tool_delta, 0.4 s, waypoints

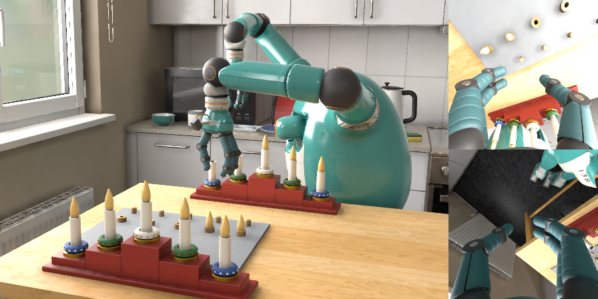R 38 217 1851, 1 100 1, 55 0 -84, 34, tips 0 -26 146, 12 24 146, -12 25 147. L -15 316 1327, 0 100 1, -69 0 72, 54, tips 0 36 145, 12 -35 147, -12 -35 146. Base. Camera 467, 0 20 98, 100 -1 0

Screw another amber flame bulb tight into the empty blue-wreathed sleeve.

R500500500t500501500i500500500m500500500 L558464555500501466501t500499500i500500500m500500500 B500500500
